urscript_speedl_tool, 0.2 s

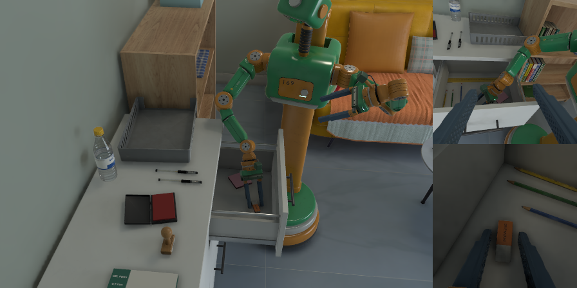R 155 1119 1037, 14 76 -63, -97 -2 -23, 38. L 350 690 1060, -80 50 33, 21 -27 94, 80. Camera 1136, 0 62 78, 100 0 0

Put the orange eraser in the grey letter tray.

speedl(in_tool([-0.001, -0.003, 0.007, 0.00, 0.00, 0.00]), a=5) # right
rq_move(135) # right
speedl(in_tool([0.000, 0.000, 0.000, 0.00, 0.00, 0.00]), a=5) # left
rq_move(0) # left
